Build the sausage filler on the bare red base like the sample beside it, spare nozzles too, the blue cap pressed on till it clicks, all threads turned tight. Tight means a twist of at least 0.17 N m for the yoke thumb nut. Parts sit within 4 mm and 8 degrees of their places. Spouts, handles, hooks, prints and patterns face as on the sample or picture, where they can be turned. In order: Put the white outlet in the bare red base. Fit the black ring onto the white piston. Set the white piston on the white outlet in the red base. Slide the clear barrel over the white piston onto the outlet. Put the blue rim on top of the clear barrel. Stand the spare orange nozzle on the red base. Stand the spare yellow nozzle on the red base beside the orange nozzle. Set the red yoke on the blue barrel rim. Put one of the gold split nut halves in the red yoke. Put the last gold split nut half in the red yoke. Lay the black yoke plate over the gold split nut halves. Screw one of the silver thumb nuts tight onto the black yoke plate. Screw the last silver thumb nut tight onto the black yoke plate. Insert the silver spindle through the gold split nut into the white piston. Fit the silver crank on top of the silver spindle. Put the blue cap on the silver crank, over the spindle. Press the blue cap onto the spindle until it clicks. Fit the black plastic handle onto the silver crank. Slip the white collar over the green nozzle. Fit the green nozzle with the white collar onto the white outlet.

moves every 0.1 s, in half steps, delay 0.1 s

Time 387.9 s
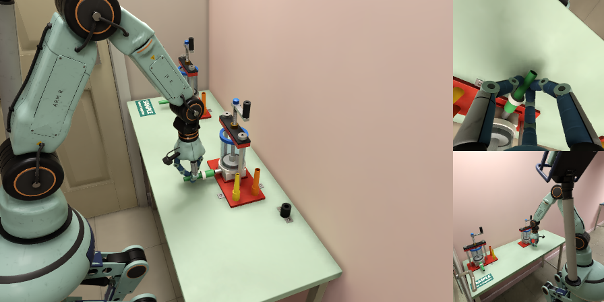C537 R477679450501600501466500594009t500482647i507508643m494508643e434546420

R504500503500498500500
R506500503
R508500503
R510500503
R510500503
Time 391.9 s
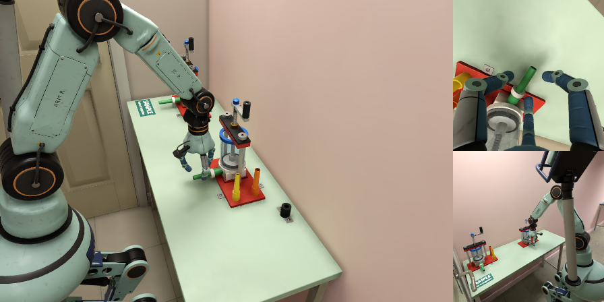C537 R484672451501600501465500594064t500459647i534520647m465520647e432544417

R490426428
R489424424
R491426424
R490428426
R491438436
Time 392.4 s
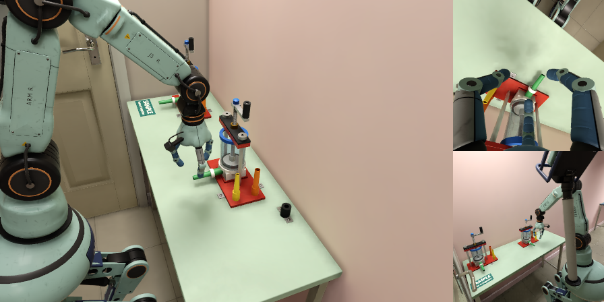C537 R481651432501600501465499594070t500457647i537521647m463522646e414535406

R493450449498500500500
R497468467
R499480480
R499492490
hold
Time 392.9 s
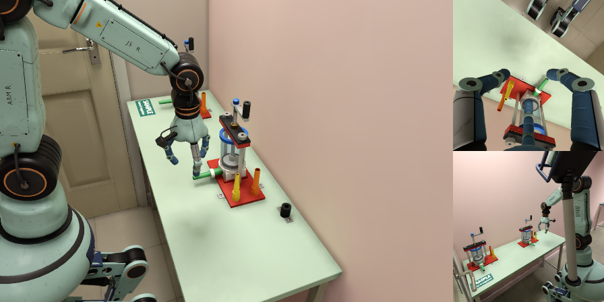C537 R480641421502600501465500594070t500457647i537521647m463522646e406534404

R500500500
hold
hold
hold
hold
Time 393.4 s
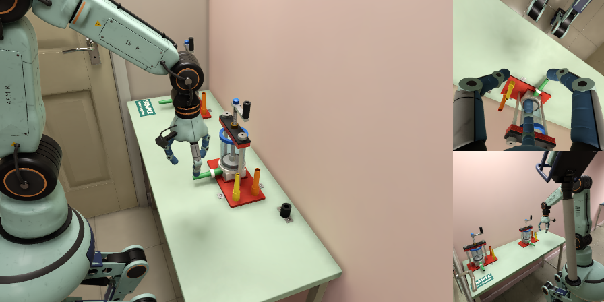C537 R480641421501600501465500594070t500457647i537521647m463522646e406534404

hold
hold
hold
hold
hold
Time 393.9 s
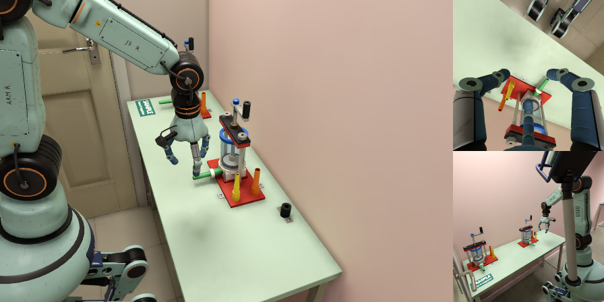C537 R480641421501600501465500594070t500457647i537521647m463522646e406534404

done
